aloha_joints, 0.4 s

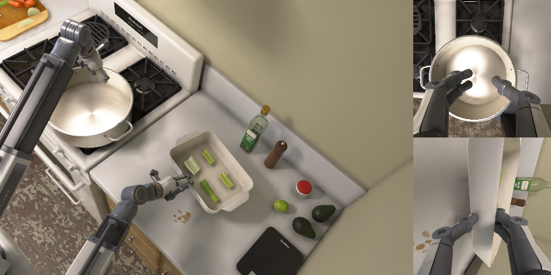R joints -22 83 58 -47 -43 55, 691 -47 107, 81 -22 -55, 55 -4 83, 9, tips 0 -15 146, 12 11 147, -12 11 148. L joints 23 110 252 2 -96 67, 694 425 295, 24 5 -97, -1 -100 -6, 34, tips 0 26 146, 12 -25 147, -12 -25 147. Torso joints 703. Camera 255 -333 1272, 46 27 -84, 68 -72 14
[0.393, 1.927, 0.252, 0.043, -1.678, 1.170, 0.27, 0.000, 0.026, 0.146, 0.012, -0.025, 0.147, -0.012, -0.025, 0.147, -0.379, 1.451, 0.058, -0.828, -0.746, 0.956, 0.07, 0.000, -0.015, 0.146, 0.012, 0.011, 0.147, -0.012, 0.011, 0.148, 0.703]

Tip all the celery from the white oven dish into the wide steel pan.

[0.394, 1.927, 0.250, 0.044, -1.677, 1.170, 0.27, 0.000, 0.026, 0.146, 0.012, -0.025, 0.147, -0.012, -0.025, 0.147, -0.383, 1.563, 0.038, -0.765, -0.748, 0.823, 0.00, 0.000, 0.010, 0.133, 0.012, -0.008, 0.138, -0.012, -0.007, 0.138, 0.704]
